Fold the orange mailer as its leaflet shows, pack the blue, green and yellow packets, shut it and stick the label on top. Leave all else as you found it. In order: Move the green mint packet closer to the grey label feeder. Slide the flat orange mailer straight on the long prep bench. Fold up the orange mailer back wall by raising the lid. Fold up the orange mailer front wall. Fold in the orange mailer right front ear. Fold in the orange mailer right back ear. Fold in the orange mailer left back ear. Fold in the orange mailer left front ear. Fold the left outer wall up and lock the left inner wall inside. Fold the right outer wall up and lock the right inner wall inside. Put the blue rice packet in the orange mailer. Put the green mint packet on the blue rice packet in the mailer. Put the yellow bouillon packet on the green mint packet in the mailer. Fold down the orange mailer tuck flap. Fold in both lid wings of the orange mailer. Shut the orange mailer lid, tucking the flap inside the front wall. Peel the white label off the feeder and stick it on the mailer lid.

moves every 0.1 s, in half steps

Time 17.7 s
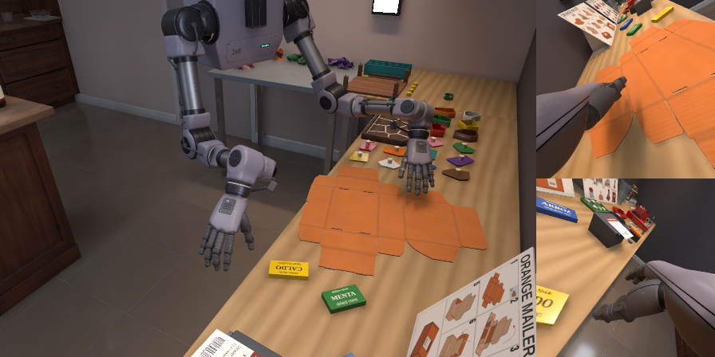C530 R478660440499600497464497407091t536505626i526609623m505614624r483618618l459606601e443630532 L615667539495600506509494599028t555396575i530359600m505347602r480355598l456379587e557620607

Rt481482497r501489504l501496502
Rt491493498
hold
Rr500499500 B500498502
B500492510
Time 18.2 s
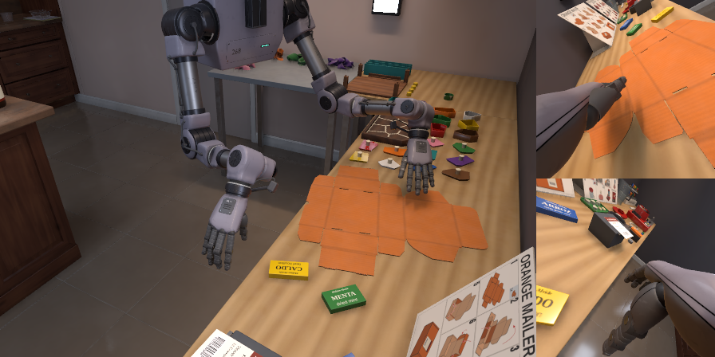C530 R478660440499600497464497407096t515488623i526606624m505606625r484607622l461599605e443630532 L615667539495600506509494599028t555396575i530359600m505347602r480355598l456379587e557620607

R500500500 B501483523
B501472536
B502463548
B502455558
B503449567
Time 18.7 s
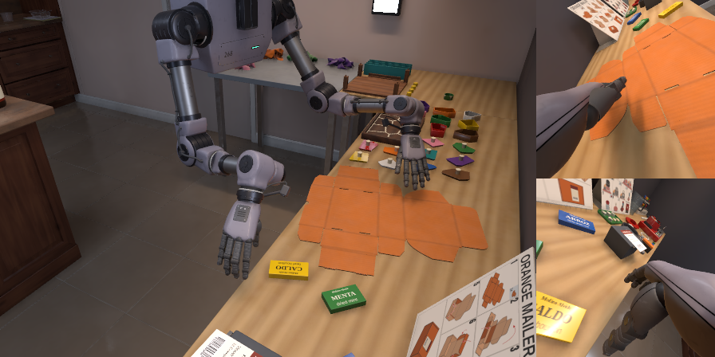C530 R489660432499600497476497403096t515488623i526606624m505606625r484606622l461599605e443630518 L611667548494600505496495600028t555396575i530359600m505347602r480355598l456379587e546620608

B503443575
B504441578
B505439581
B505437583
B504439581
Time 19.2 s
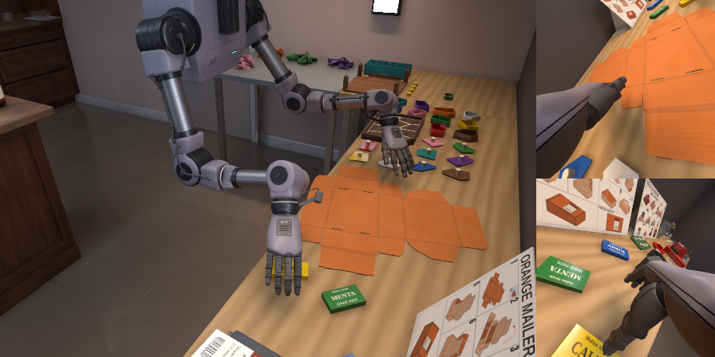C530 R516660421500600497504497400096t515488623i526606624m505606625r484606622l461599605e448630491 L601667566493600503469495595028t555396575i530359600m505347602r480355598l456379587e522620605

B504442576
B504448568
L504498502500500500500 B503454561
B502461553
B501469541
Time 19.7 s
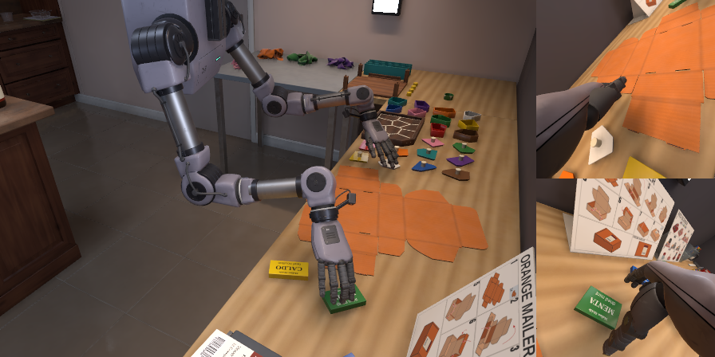C530 R540660417501600497527497404096t515488623i526606624m505606625r484606622l461599605e457630469 L589667577492600501447495585028t555396575i530359600m505347602r480355598l456379587e503620598

B501479528
L500500502 B500489515
hold
hold
hold
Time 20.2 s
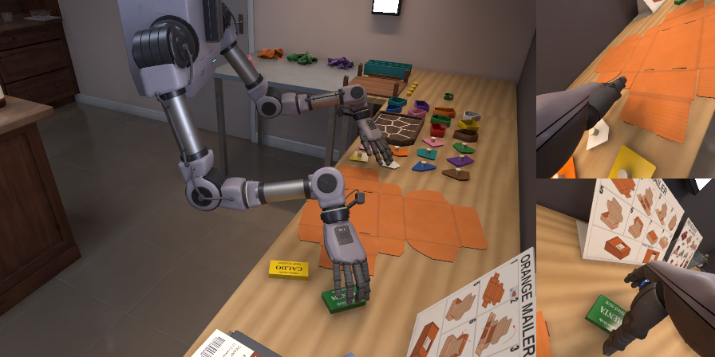C530 R546660417501600497532497405096t515488623i526606624m505606625r484606622l461599605e460630464 L586667581492600501443495582028t555396575i530359600m505347602r480355598l456379587e498620595

hold
hold
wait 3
Rt500503501i500498501l500501500
R498500500t500508501i499492501m500496500r500496500l501497502
Rt500508501i499492501m500495500r500495500
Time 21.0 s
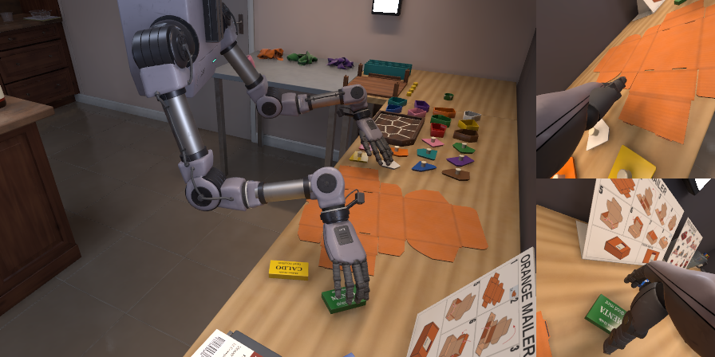C530 R545660417501600497532497405096t515491624i526603625m505606625r484605622l461599605e460630464 L586667580492600501443495582028t555396575i530359600m505347602r480355598l456378586e498620595

R498500500m500495500r500495500
R498500500i500499500m500495500r500495500
Rt500501500m500501500r500496500
Rt500505501i500497500m500499500r500497500
Rt500500501i500499500m500497500 Ll500499498
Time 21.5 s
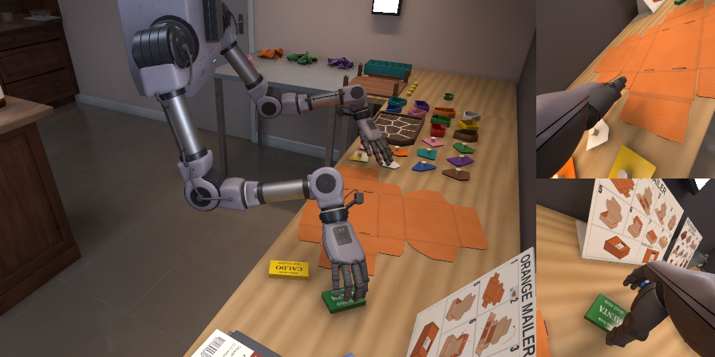C530 R545660417501600497532497405084t515499625i525596626m505600625r485598622l462594607e460630464 L586667580492600501443495582028t555396575i530359600m505347602r480355598l456378586e498620595

Rt500499500
Rt500500499i500499500m500499500r500498500l500498501
R498508498t500502499i500495500m500498500r500495500l501495502
R496518496500502500500t500504500m500495500r500495500
R494536495500504500500t500506500i500495500r500495500l501496501
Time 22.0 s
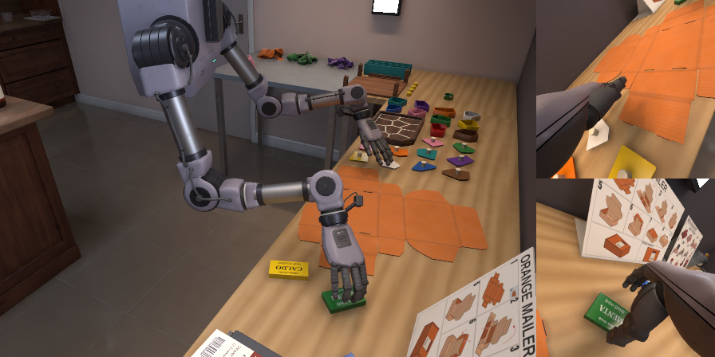C530 R545662416501600497532497405078t515500624i525591625m505594625r485593622l463590609e459630464 L586667580492600501443495582028t555396575i530359600m505347602r480355598l456379587e498620595

R494546495500504500500t500506500i500495500m500495500r500495500l501495501
R496552496t500505500i500495500m500495500r500495500l501495500
R498548496500502500500t500505500i500495500m500495500r500495500l501495500
R498538498t500505500i500495500m500495500r500495500l501496500
R500526500t500505500i500495500m500495500r500495500l501495500
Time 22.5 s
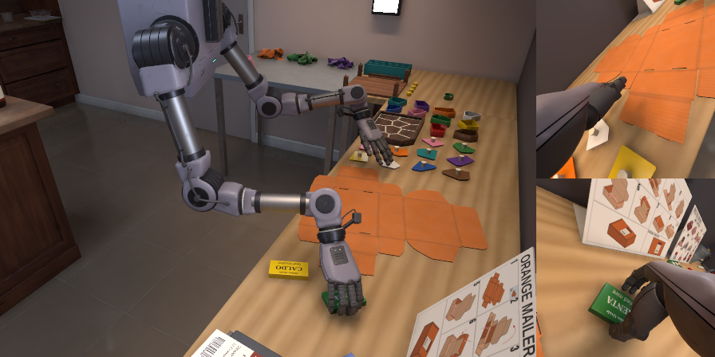C530 R544674415501600497530497405062t515509624i524584625m505587625r486585622l465582609e458631464 L586667580492600501443495582028t555396575i530359600m505347602r480355598l456379587e498620595

R500514502t500505500i500495500m500495500r500495500l501495500
Rt500505500i500495500m500495500r500495500l501496500
Ri500495500m500495500r500495500l501496500
Ri500495500m500495500r500495500l501496500
Rt501500500i500499500m500495500r500495500l501496500
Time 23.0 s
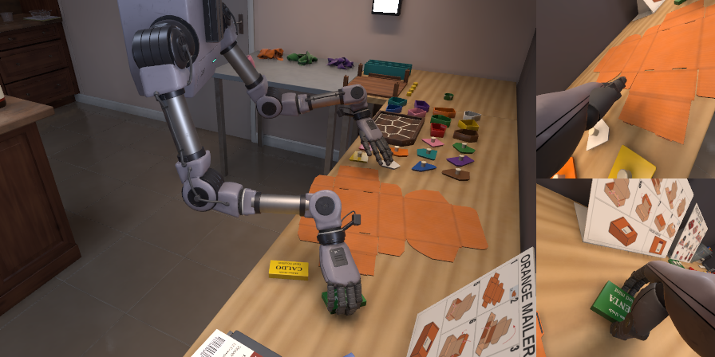C530 R544675416501600497530497405053t515510624i523578626m505579625r486578622l466574609e458631465 L586667580492600501443495582028t555396575i530359600m505347602r480355598l456379587e498620595

Ri500501500m500495500r500499500l501496500
Rm500495500r500501500l501496500
Rt500503500i500499500m500500499r500499500l500499500
Rt500508500i500496500m500499500r500499500l500501500
Rt501513499i499494499m500498499
Rt501514499i500494499m500497499r500499500
Rt501514499i500494499m500496499r500498500
Ri500494499m500496499l500499500
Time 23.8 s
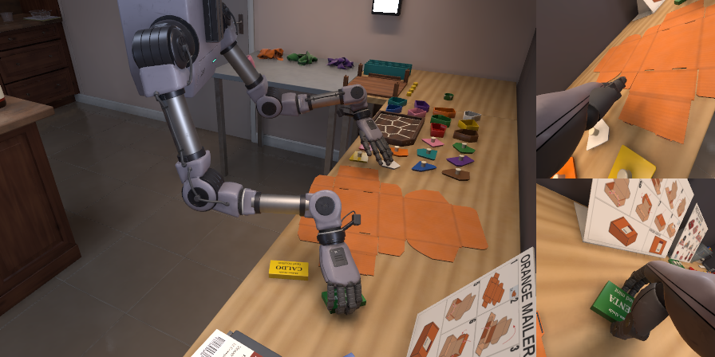C530 R544675416501600497530497405051t515511624i523576625m505577625r487577622l467572609e458631465 L586667580492600501443495582028t555396575i530359600m505347602r480355598l456379587e498620595

R500492498
R498480498t501514499
R488464497
R472458495
R445466490500498500500
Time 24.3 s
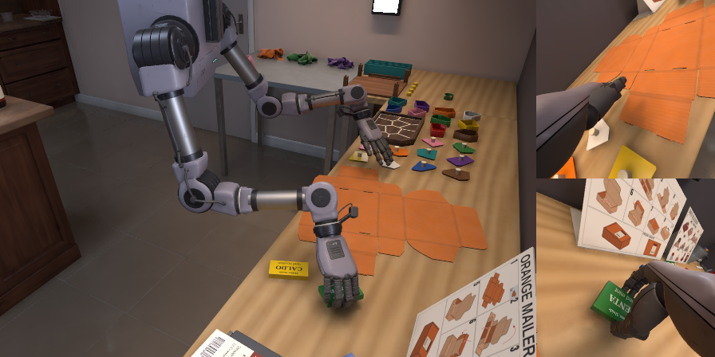C530 R540668415501600497530497405050t515512624i523576625m505577625r487577622l467571609e455631463 L586667580492600501443495582028t555396575i530359600m505347602r480355598l456379587e498620595

R419480485
R401494483500498500500
R401502483500498500500
R413512486
R433522489500498500500
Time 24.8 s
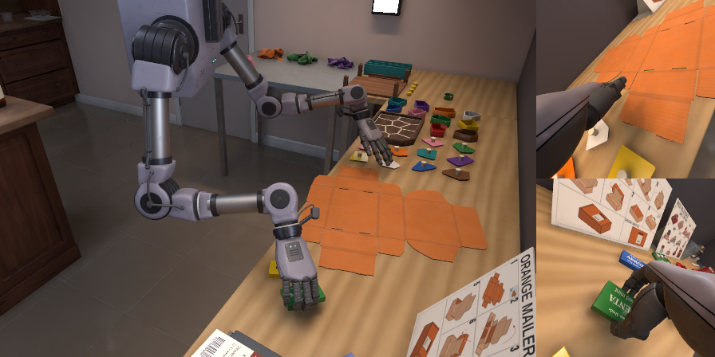C530 R517668411501600497532496405050t515512624i523576625m505577625r487577622l467571609e431630455 L586667580492600501443495582028t555396575i530359600m505347602r480355598l456379587e499620595

R458534493
R480538496 Ll500499499
R496532500
R500520500 Ll500499498
Ll500498497
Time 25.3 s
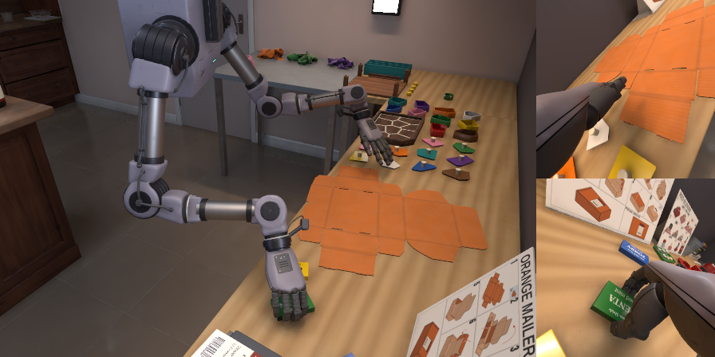C530 R514675410501600497532497405050t515511624i523576625m505577625r487577622l467571609e425629454 L586667580492600501443495582028t555396575i530359600m505347602r480355598l456378586e498620595

Ll500498498
hold
R500502500 Ll500499498
Rt501510500i500495500m500497500 Ll500500499
Rt500503500i500498500m500499500r500499500 Ll500501501
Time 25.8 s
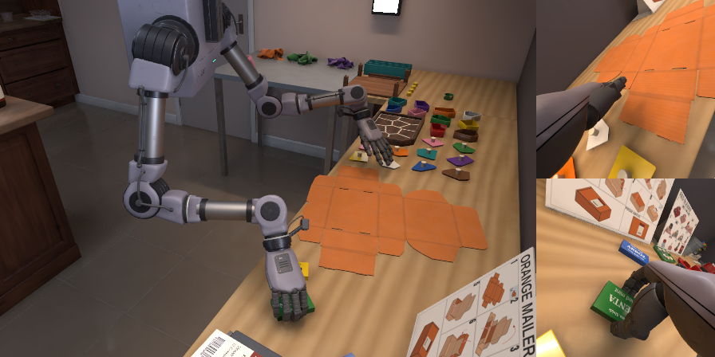C530 R514675410501600497532497405051t515511624i523577625m505577625r487577622l467571609e425629454 L586667580492600501443495582028t555396575i530359599m505347602r480355598l456377584e498620595

Rt500499500i500501500m500501500r500501500
Rl500501500 Li500498497
Rt500499500i500501500m500501500r500501500l500502500
Rt500499500i500501500m500501500r500501500
Rt500496500i500503500m500503500r500503500l499504500
Rt500493500i501508500m500508500r499508500l498508500
Rt500488500i501511500m500511500r499511500l497514500
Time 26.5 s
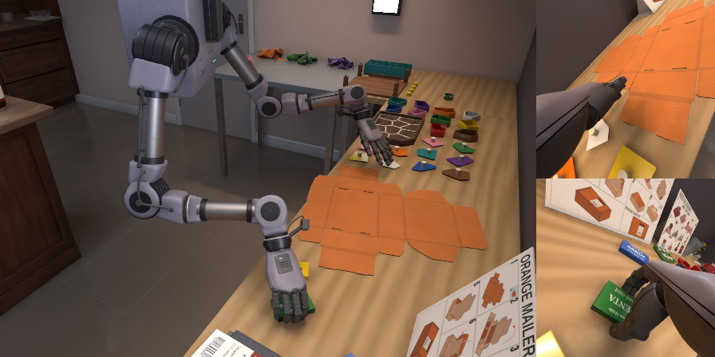C530 R514675410501600497532497405062t515507624i524584625m505584625r486584622l465579610e425629454 L586667580492600501443495582028t555396575i530359600m505347602r480355598l456378585e498620595

Rt501485499i501512500m500512500r499512500l497513499
Rt501483498i501511500m500511500r499511500l498511498
Rt501487498l498508497
Rt500497500l499506498
Rt500505501
